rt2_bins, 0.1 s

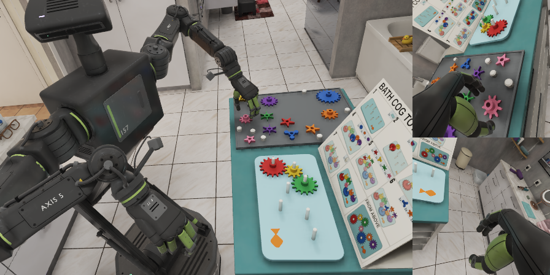R 410 -267 182, -1 0 -100, 99 -13 -1, 45, tips 15 17 124, 24 76 125, 7 77 125, -10 40 66, -22 39 59. L 301 374 50, 0 0 -100, -94 33 1, 58, tips 15 -10 124, 24 -83 125, 6 -83 125, -10 -40 66, -21 -39 60. Base. Camera 685 -500 738, -43 64 -64, 88 46 -12

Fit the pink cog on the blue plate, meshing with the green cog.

0 128 128 128 128 128 128 135 128 128 128 128 128 128 128 128 128 128 128 128 128 128 128 128 127 125 128 128 128 139 128 123 128 128 133 128 128 133 128 128 128 128 128 128 128 128 128 128
